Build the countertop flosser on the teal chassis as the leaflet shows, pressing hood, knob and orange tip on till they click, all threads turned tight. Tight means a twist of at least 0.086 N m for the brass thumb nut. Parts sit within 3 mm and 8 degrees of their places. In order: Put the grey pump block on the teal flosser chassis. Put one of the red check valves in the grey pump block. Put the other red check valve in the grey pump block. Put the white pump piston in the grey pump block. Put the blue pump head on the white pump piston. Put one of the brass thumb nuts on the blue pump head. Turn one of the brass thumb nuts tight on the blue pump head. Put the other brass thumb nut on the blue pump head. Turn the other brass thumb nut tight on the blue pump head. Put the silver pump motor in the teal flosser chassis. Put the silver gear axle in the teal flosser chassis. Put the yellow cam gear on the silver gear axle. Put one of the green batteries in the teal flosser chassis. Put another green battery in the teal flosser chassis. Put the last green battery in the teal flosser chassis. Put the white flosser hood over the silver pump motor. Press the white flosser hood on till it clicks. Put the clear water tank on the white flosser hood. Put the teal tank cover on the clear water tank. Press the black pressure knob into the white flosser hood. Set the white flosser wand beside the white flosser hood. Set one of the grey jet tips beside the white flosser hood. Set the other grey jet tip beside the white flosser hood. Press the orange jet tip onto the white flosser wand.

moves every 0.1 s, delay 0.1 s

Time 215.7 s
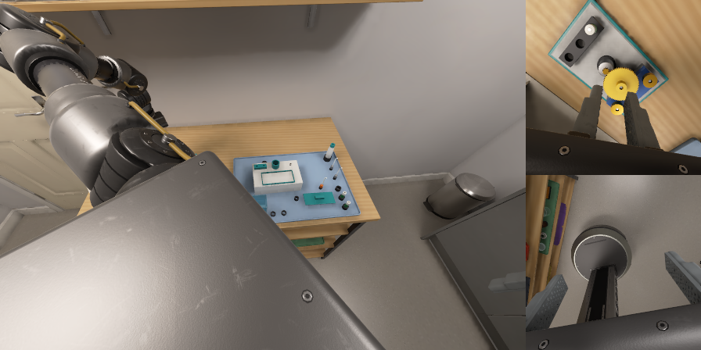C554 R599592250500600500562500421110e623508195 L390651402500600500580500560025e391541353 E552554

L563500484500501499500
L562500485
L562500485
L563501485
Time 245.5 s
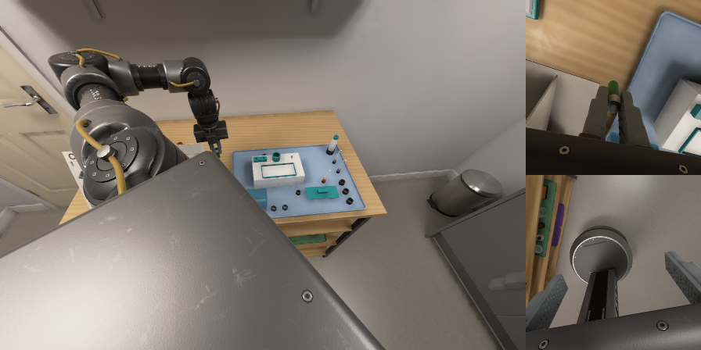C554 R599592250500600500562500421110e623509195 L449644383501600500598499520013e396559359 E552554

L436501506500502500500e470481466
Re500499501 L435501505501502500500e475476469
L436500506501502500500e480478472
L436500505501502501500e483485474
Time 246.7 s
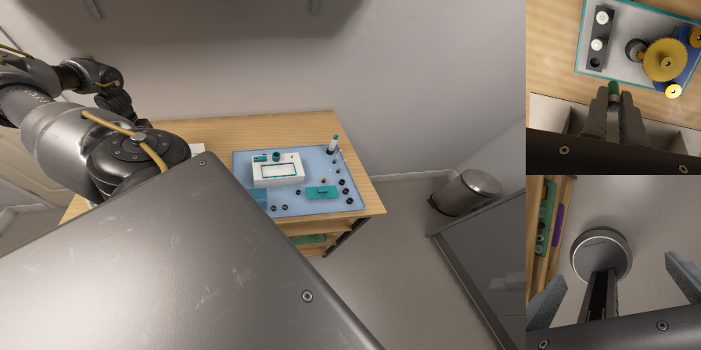C554 R599592250500600500562500421110e623508195 L377646389500600500599500512013e377547335 E552554

R500500500 L493509501
hold
hold
hold
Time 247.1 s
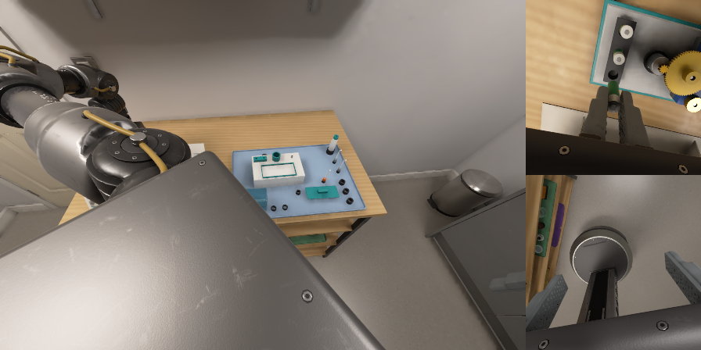C554 R598592250500600500562500421110e623508195 L371649390500600500599500512013e378548336 E552554

hold
L500509500
L500518501e502511505
L500522501e502513506
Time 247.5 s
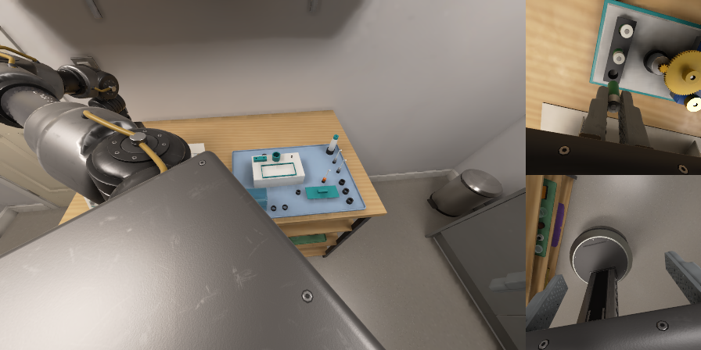C554 R598592250500600500562500421110e623508195 L371650390500600500599500512013e378548337 E552554

L500518501e502510505
L500510499e502505502
Le501503500
hold
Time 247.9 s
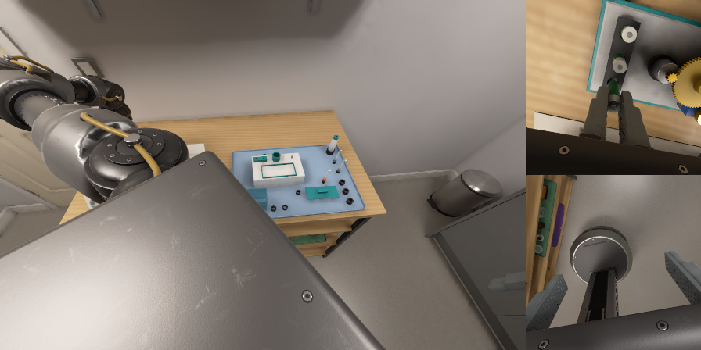C554 R598592250500600500562500421110e623508195 L372657390500600500599500512013e379553339 E552554

L500499500
hold
hold
L500503501
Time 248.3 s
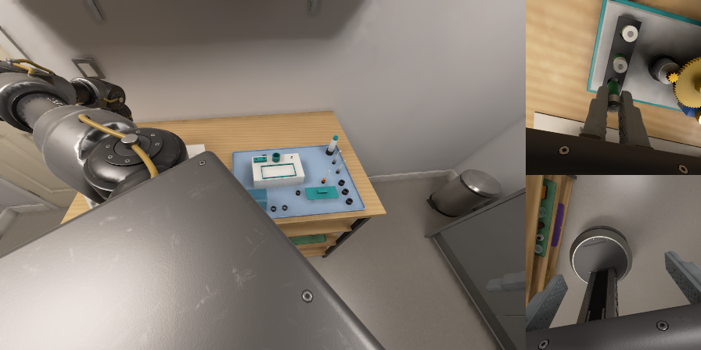C554 R598593250500600500562500421110e623509195 L371658390500600500599500512013e379554339 E552554

L500506500
L500510500
L500512500
L500513501
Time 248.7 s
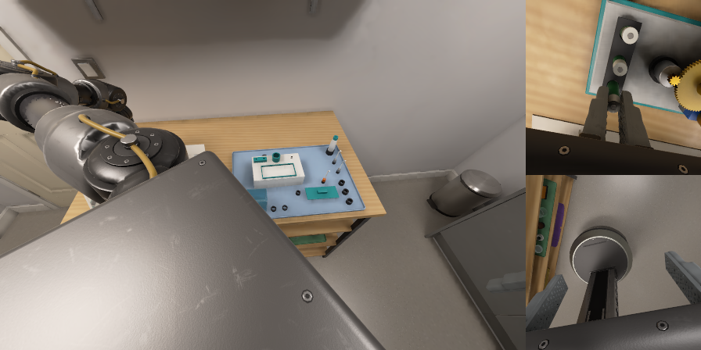C554 R598593250500600500562500421110e623509195 L371660390500600500599500512013e380555340 E552554

L500512500
hold
L501503500
hold
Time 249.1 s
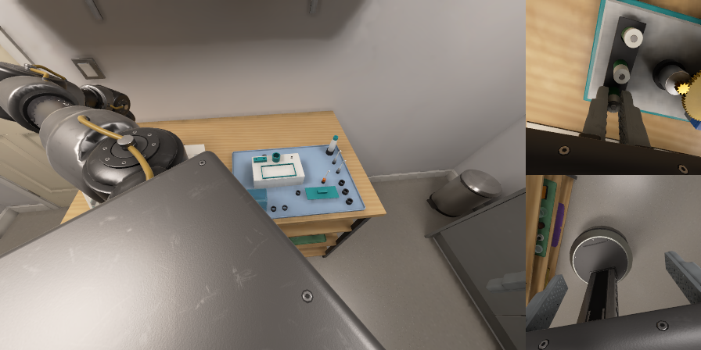C554 R598593250500600500562500421110e623509195 L371664390500600500599500512013e381557341 E552554

hold
L500501500499501500513
hold
hold
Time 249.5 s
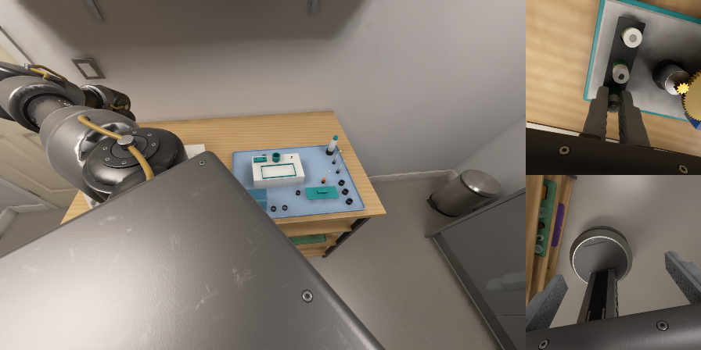C554 R598593250500600500562500421110e623509196 L371664390500600500599500512013e381557341 E552554

hold
L500499500
L500490500
L501479500
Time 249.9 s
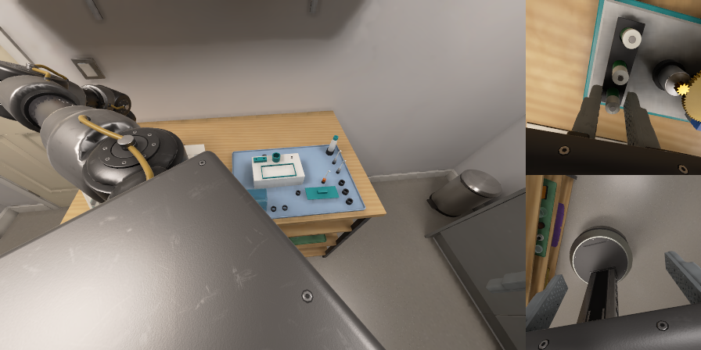C554 R598593250500600500562500421110e623509195 L372665390500600500599500512026e381557342 E552554

L502468499
L506463499500500500520
L512464499e492485486
L519471499e494489489
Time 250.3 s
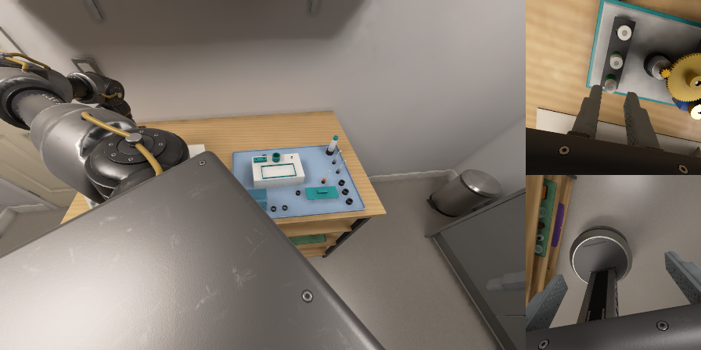C554 R598593250500600500562500421110e623509195 L373653390500600500599500511033e379551339 E552554

L528481499
L535489499
L544499500
L551506499500500499500
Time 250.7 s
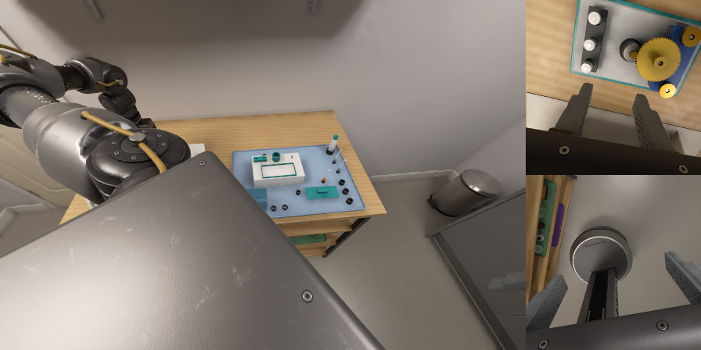C554 R599592250500600500562500421110e623508195 L384645390499600500599501512046e378547336 E552554

L556511499
L558513498e510512517
L560514499
L559514499
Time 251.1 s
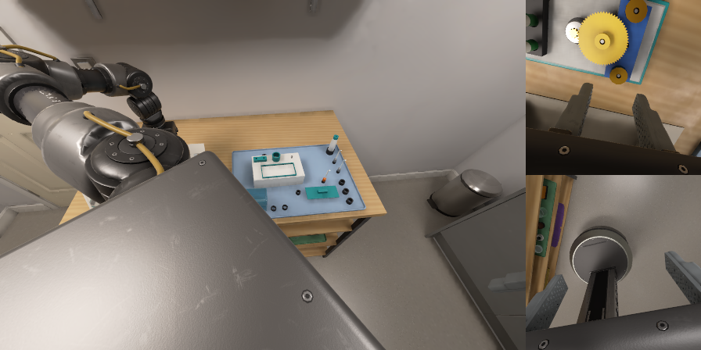C554 R598592250500600500562500421110e623508195 L405649390500600500599500512046e380550341 E552554

L559514498
L559513498
L556513498
L552512498
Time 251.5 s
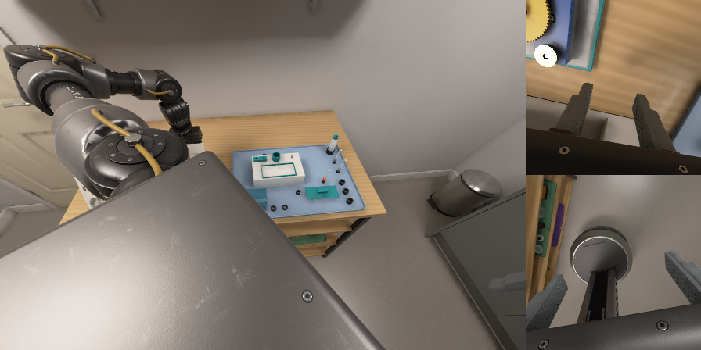C554 R598592250500600500562500421110e623508195 L427654389500600500599500512046e388553351 E552554

L540509499
L527506499
L513503500
hold
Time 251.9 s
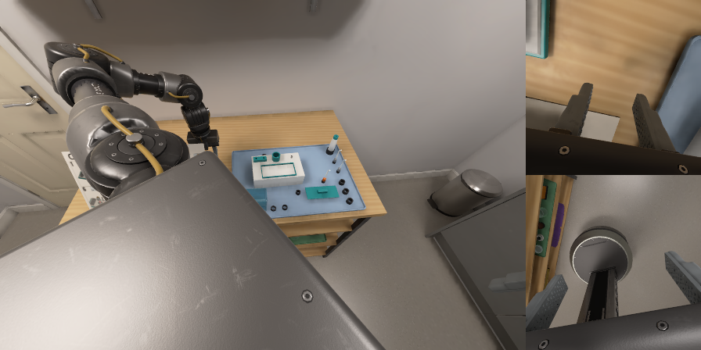C554 R598592250500600500562500421110e623508195 L440658388500600500599500512046e397556360 E552554

hold
hold
hold
R500498500 L500497500
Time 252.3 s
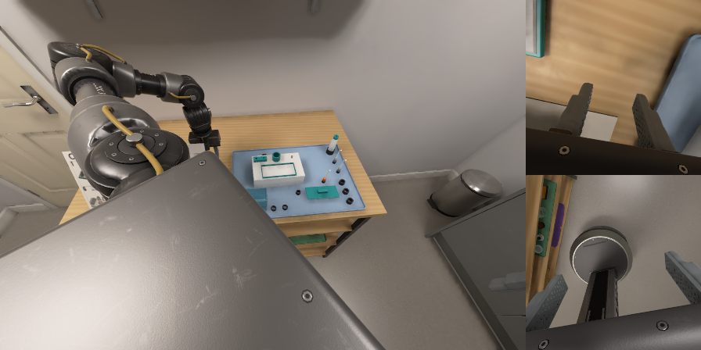C554 R598592250500600500562500421110e623508195 L441658389500600500599500512046e398556361 E552554

R500491500e500491500 L500491499e500493500
R500482500e500482500 L500482499e500484500
R500474499e499474499 L500474500e500477500
R500472499e499473499 L500472500e499476499
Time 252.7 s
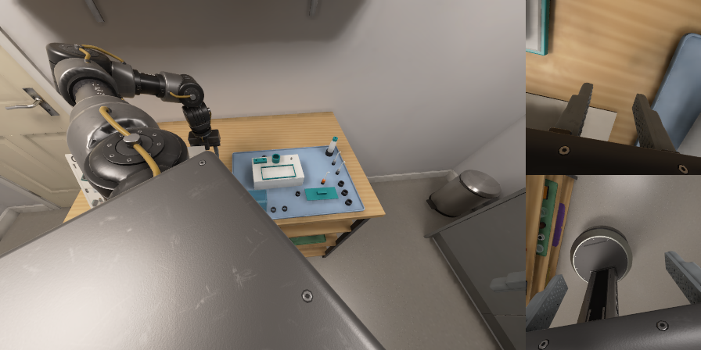C554 R598592250500600500562500421110e623509195 L441657388500600500599500512046e397557360 E552554

R500471499e499473499 L500471500e499475499
R500473500e500474500 L500473499e500475500
R500478500e501476501 L500477500e502474501
R500486500e502483502 L500486500e503480502
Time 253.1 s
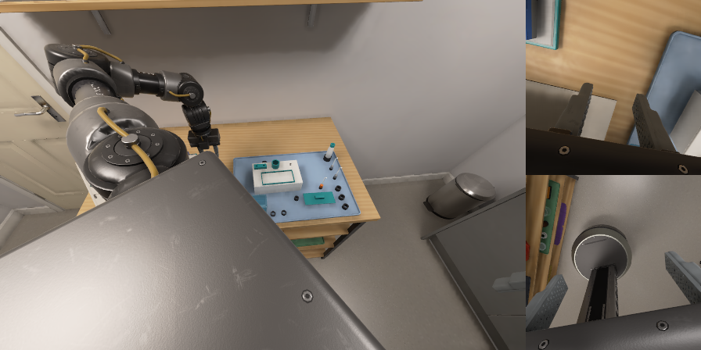C554 R598591250500600500562500421110e622509195 L441656388500600500599500512046e397557360 E552554

hold
hold
hold
hold
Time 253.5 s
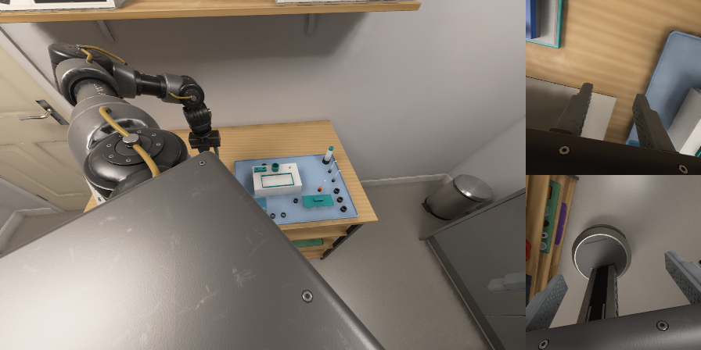C554 R598593250500600500562500421110e623508195 L441658388500600500599500512046e398556361 E552554

hold
L509500499
L521500499
R501500500 L539501499
L551501499
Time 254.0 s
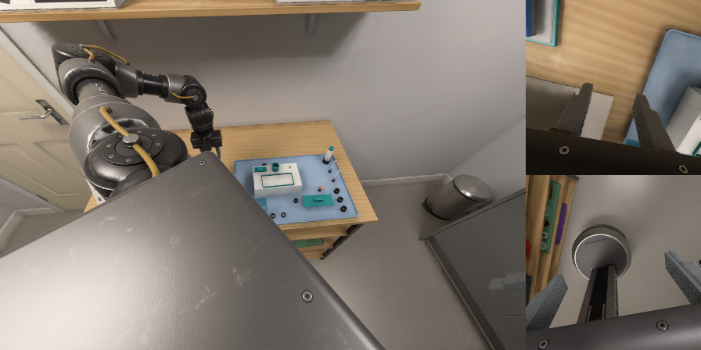C554 R598592250500600500562500421110e623508195 L445658388500600500599500512046e400557362 E552554

L558501499
L559501498
L559501498500501500500
L558501498
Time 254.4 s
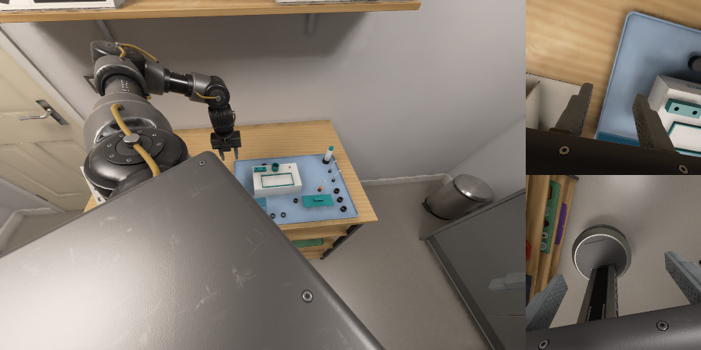C554 R598592250500600500562500421110e623508195 L464659388500600500599500512046e414559372 E552554

L558501498
L559501498e554504518
L560502498
L558503499
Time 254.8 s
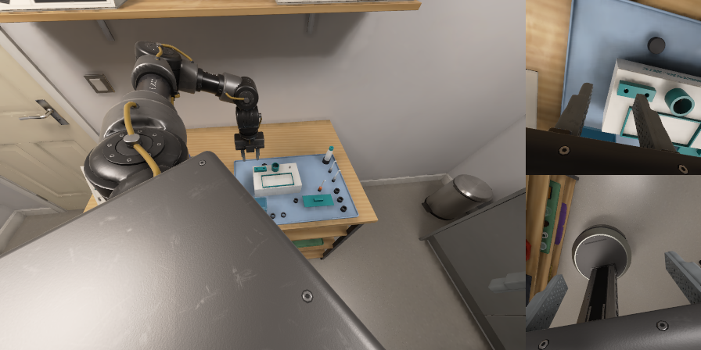C554 R599592250500600500562500421110e623508195 L487659387500600500599500511046e433562380 E552554

L553506498
L545508498
L529511499
L515512500
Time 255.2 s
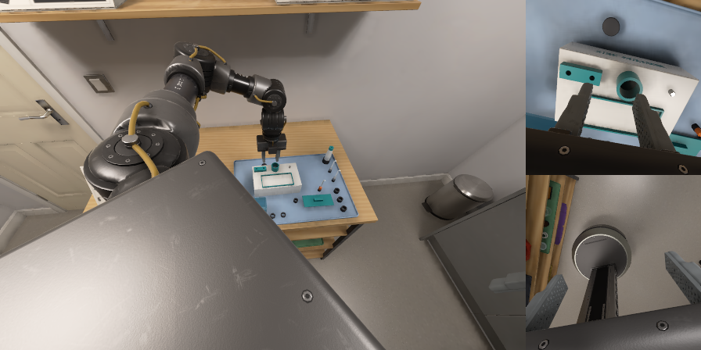C554 R598592250500600500562500421110e623508195 L507661386500600500599500511046e453564383 E552554

L503509500
hold
hold
hold
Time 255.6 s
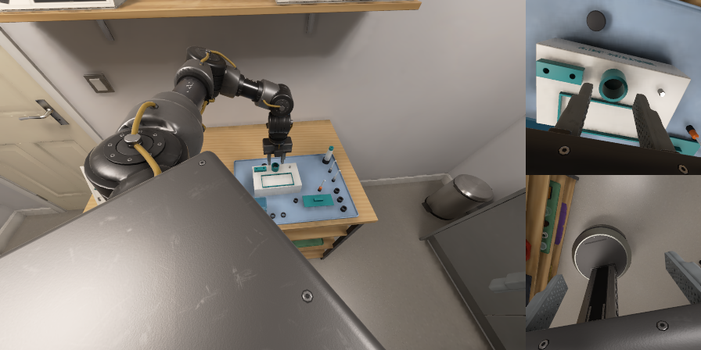C554 R599592250500600500562500421110e623508195 L511664386500600500599500511046e457566383 E552554

hold
L501509500
L501518500
L500522500
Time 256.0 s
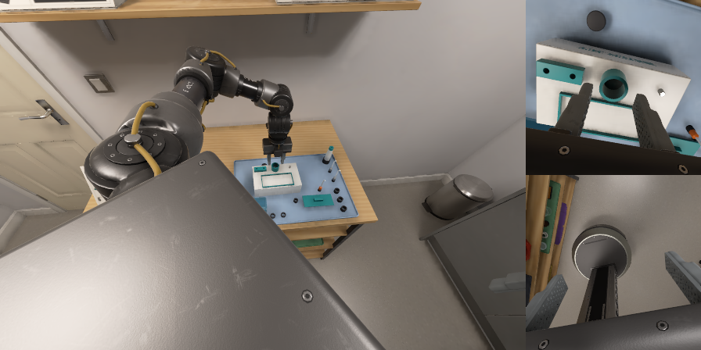C554 R598592250500600500562500421110e623508195 L511665386500600500599500511046e457567383 E552554

L500518501
L500511500
hold
hold
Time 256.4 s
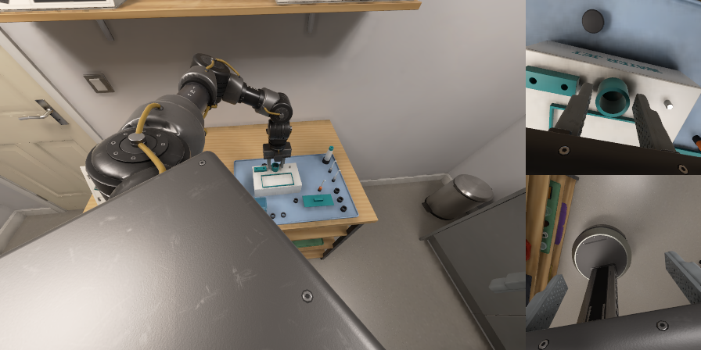C554 R599592250500600500562500421110e623508195 L511672386500600500599500511046e459571382 E552554

L500500500500500500478
hold
hold
hold
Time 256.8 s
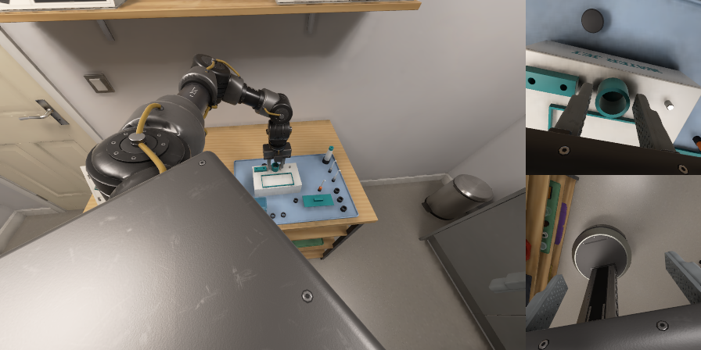C554 R599592250500600500562500421110e623508195 L511672387500600500599500511045e459571382 E552554

hold
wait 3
L497492500500499500500
L494484500500498500500
L488479501500492500500
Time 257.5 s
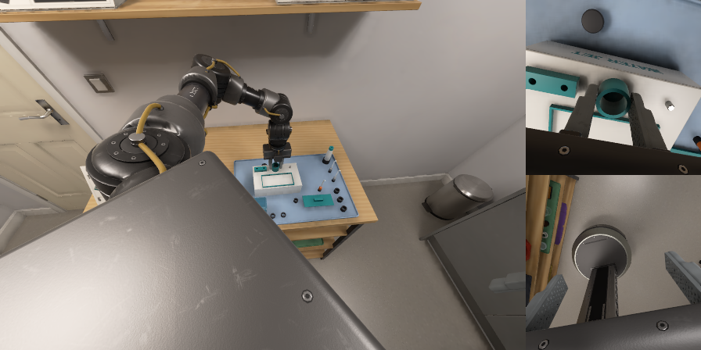C554 R599592250500600500562500421110e623508195 L511672386500600500599500511035e459571382 E552554

L482480501500486500500
L479485502500481500500e479489500
L479489502500479500500
L482493502499478500500
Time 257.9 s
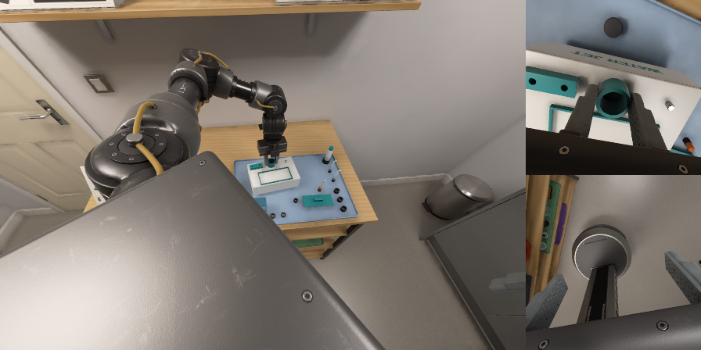C554 R599592250500600500562500421110e623508195 L505665387500600501597500526035e452567383 E552554

L482494501499478500500
L482494501500479500500
L482494501500479500500
L482494501500479500500
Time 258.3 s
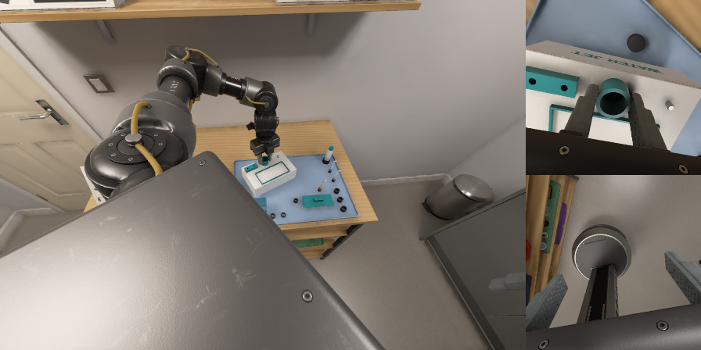C554 R598592250500600500562500421110e623508195 L498663388500600500585500552035e444565382 E552554

L481495502499478500500
L481496502499479500500
L481496502499479500500
L482496501500479500500
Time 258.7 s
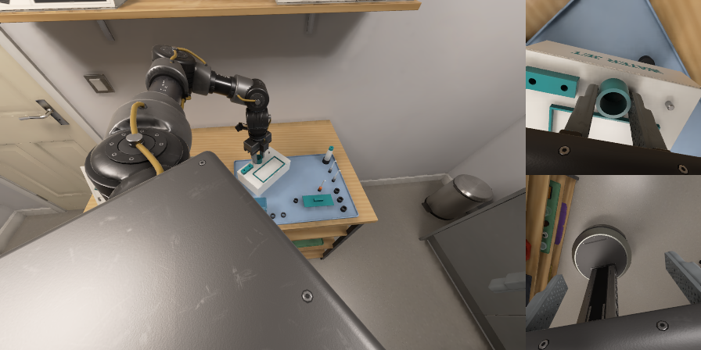C554 R599592250500600500562500421110e623508195 L491661389500600500567500574035e438564381 E552554

L482495501500478500500
L481495501500478500500
L481495501500479500500
L482496502500479500500
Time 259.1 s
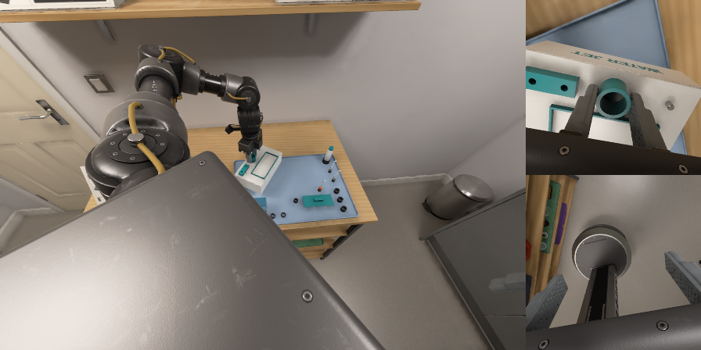C554 R599592250500600500562500421110e623508195 L484660389500600500543500590035e431563379 E552554

L482496502500479500500
L482496502499478500500
L481495501499479500500
L481495501500479500500
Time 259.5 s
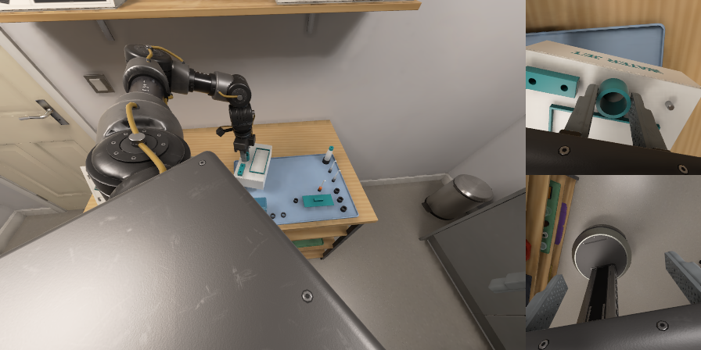C554 R599592250500600500562500421110e623508195 L477658390500600500517500599035e425562377 E552554

L481495501500479500500
L482496502500479500500
L482495502500478500500
L482496502500478500500
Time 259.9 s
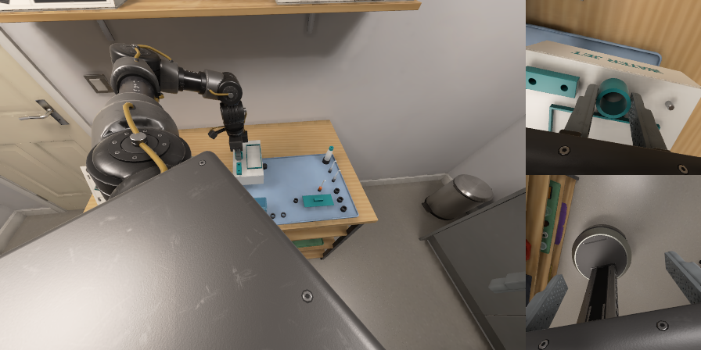C554 R599592250500600500562500421110e623508195 L470657391500600500489500599035e419561374 E552554

L481495501500478500500
L481496501500479500500
L481495501500479500500
L482496502500479500500
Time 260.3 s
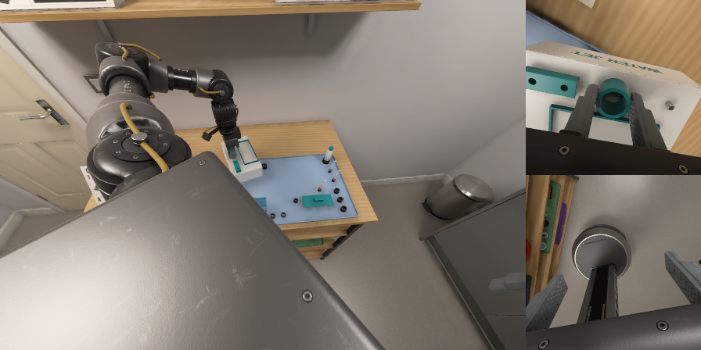C554 R599592250500600500562500421110e623508195 L463656391500600500461500592035e413559371 E552554

L482495502500479500500
L482495502500479500500
L482495502500478499500
L481496502501478500500
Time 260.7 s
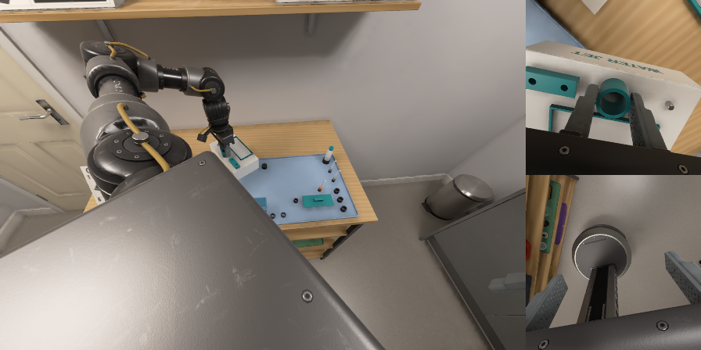C554 R599592250500600500562500421110e623508195 L456654392500600499437500578035e408558368 E552554

L481496501501478500500
L481496501500479500500
L482495501500479499500
L482495502500479500500
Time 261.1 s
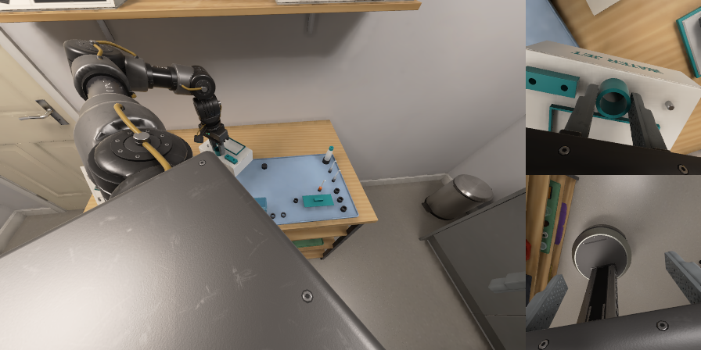C554 R599592250500600500562500421110e623508195 L449653393500600500417500556035e403556365 E552554

Re500500500 L482495502500479500500e488499490
L482496502500479500500
L482497501501479500500
L481497501501478500500
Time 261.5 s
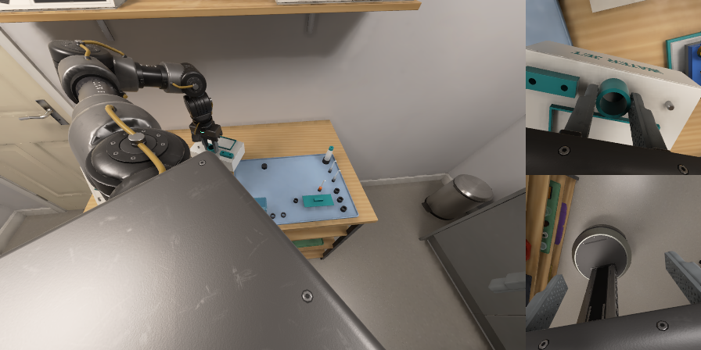C554 R599592250500600500562500421110e623508195 L442651394500600500405500531035e399555361 E552554

L481497501500479500500
L478498502500479500500
L476501502500481500500
L480505502501486500500
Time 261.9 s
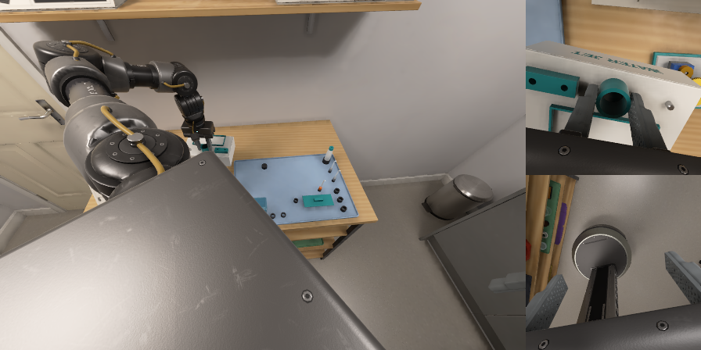C554 R599592250500600500562500421110e623508195 L435651394500600500400500503035e395554358 E552554

L487508501500492500500
L494506500
L498503500
L501500500501500500500
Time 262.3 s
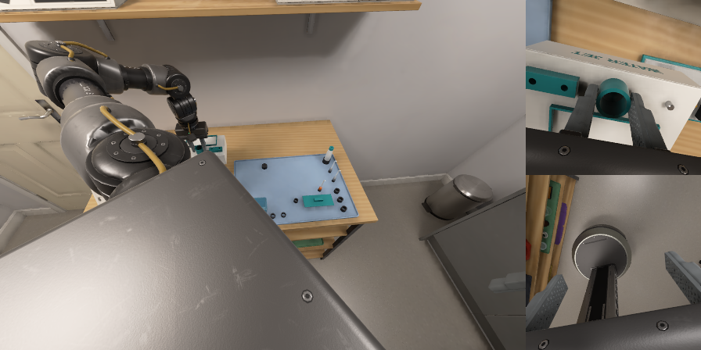C554 R599592250500600500562500421110e623508195 L429653395500600500401500489035e393554356 E552554

hold
hold
L489499498500499500500
L477499497
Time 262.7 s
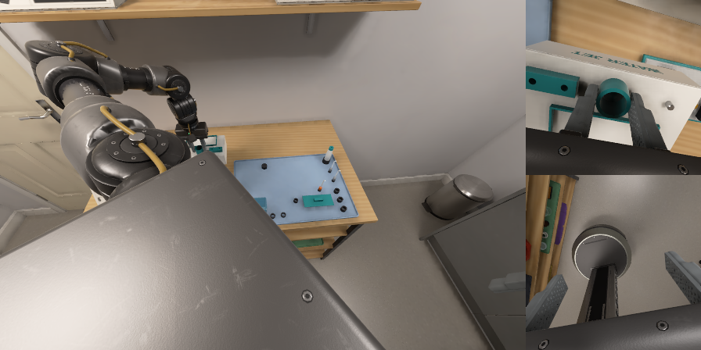C554 R599592250500600500562500421110e623508195 L429654395500600500401500489035e393554356 E552554

L463499496e483498482
L455499495
L451499494
L450499494
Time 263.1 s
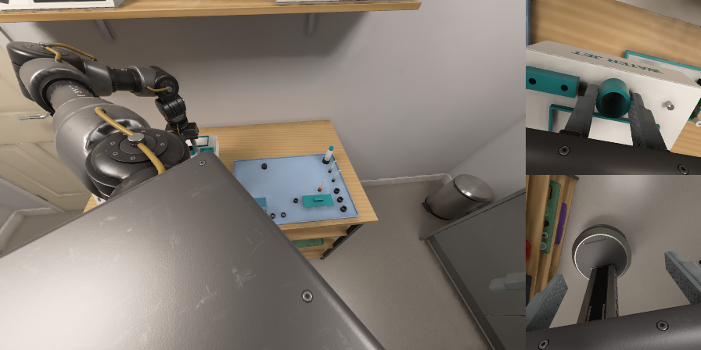C554 R598592250500600500562500421110e623508195 L417654394500600500401500488035e388552351 E552554

L451498495
L452499495
L457501495
L464506496
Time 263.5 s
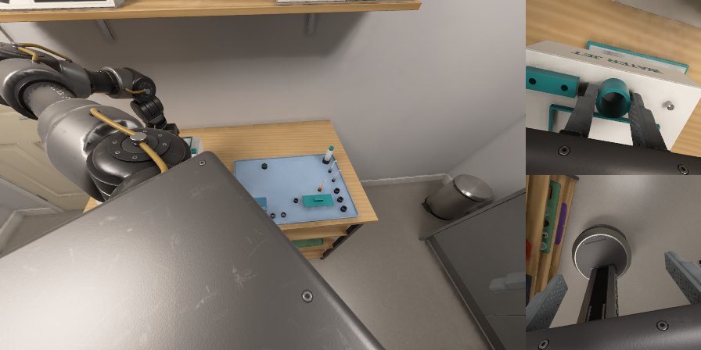C554 R599592250500600500562500421110e623508195 L399653392500600500401500489035e383549344 E552554

L478519498
L490531499
L499535500
L501530500
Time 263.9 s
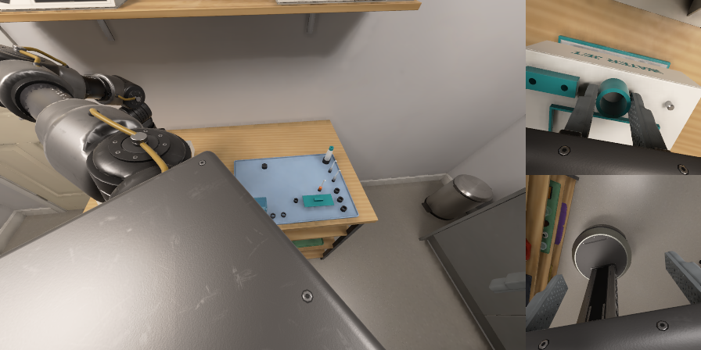C554 R599592250500600500562500421110e623508195 L389660391500600500401500488035e383551344 E552554

L501521500e505511508
L500512499
L500504499
hold
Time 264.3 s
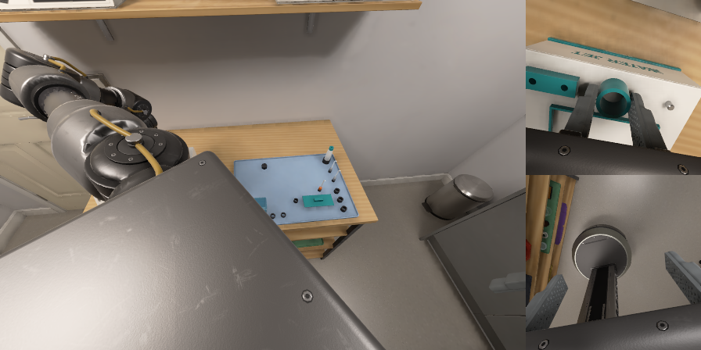C554 R599592250500600500562500421110e623508195 L389670391500600500401500488035e385555347 E552554

hold
hold
L500500500500500500510
hold
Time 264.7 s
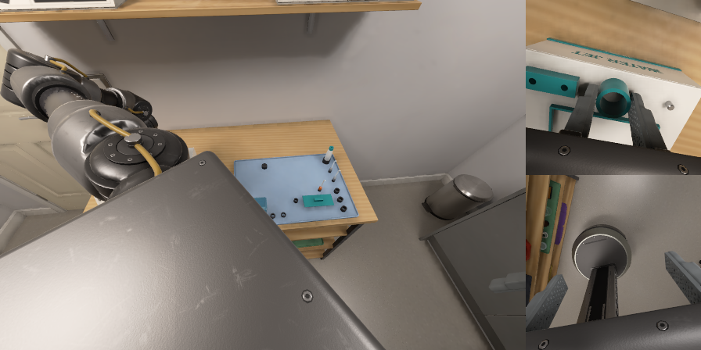C554 R599592250500600500562500421110e623508195 L389670391500600500401500488035e385555347 E552554

hold
hold
L500500503
L498498516
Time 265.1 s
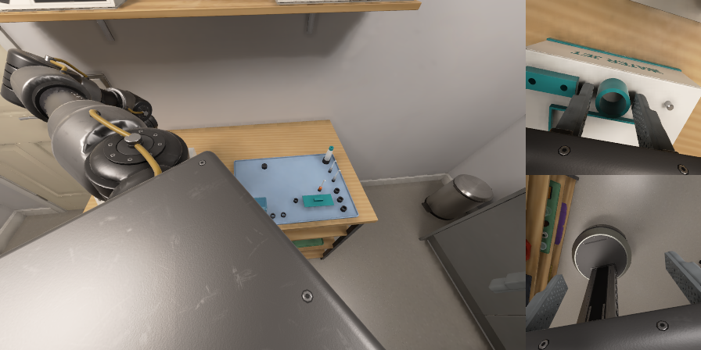C554 R599592250500600500562500421110e623508195 L389670391500600500401500488045e385555348 E552554

L497497529
L498500526
L499505513
L499508503
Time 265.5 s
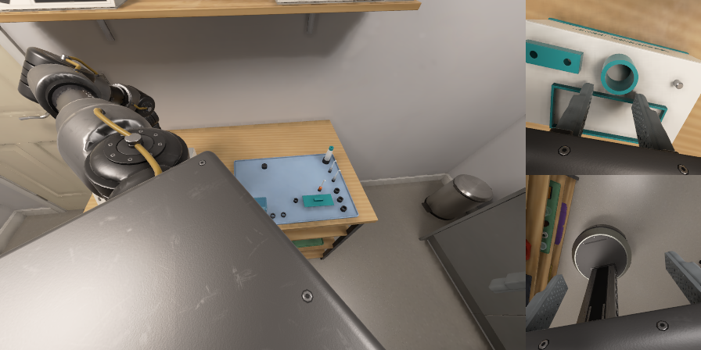C554 R599592250500600500562500421110e623508195 L388669399500600500401500488045e390557353 E552554

L499509499
L500510499
L500513499e508502510
L500514499
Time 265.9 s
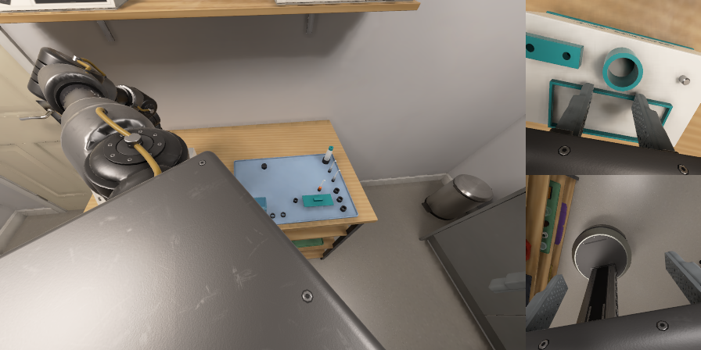C554 R598592250500600500562500421110e622508196 L387671401500600501401500488045e391558356 E552554

L500512499
L500507499
L500501499e500495501
L500496499e498494500
